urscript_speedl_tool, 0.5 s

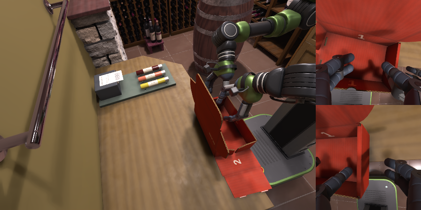R 173 525 440, -27 92 -30, -30 21 93, 60, tips 0 -39 145, 12 38 146, -12 38 146. L 183 481 336, -44 90 3, -29 -18 94, 51, tips 0 34 145, 12 -34 147, -12 -36 147. Base. Camera 1410, -10 78 61, 99 12 0

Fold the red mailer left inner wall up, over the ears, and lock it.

speedl(in_tool([0.035, -0.077, -0.020, -0.33, 0.01, 0.19]), a=5) # right
rq_move(133) # right
set_thumb([0.000, 0.000, 0.000]) # right
set_index([0.000, 0.000, 0.000]) # right
set_middle([0.000, 0.000, 0.000]) # right
speedl(in_tool([-0.013, -0.169, -0.033, 0.12, 0.12, 0.65]), a=5) # left
rq_move(163) # left
set_thumb([0.000, 0.019, 0.006]) # left
set_index([0.000, -0.010, 0.004]) # left
set_middle([0.000, -0.008, 0.002]) # left
set_base([0.000, 0.000, 0.000])
